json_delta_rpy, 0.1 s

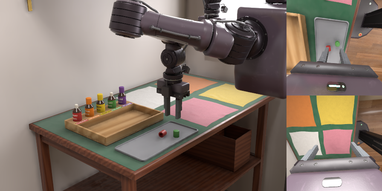R 419 -211 262, 0 0 -100, -100 -1 0, 110. L 327 173 90, 1 0 -100, -100 -1 -1, 36. Base. Camera -446 1172 598, 64 -70 -33, -74 -67 -3

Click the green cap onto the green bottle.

{"left": {"position": {"x": -4.0, "y": -0.5, "z": -11.2}}}
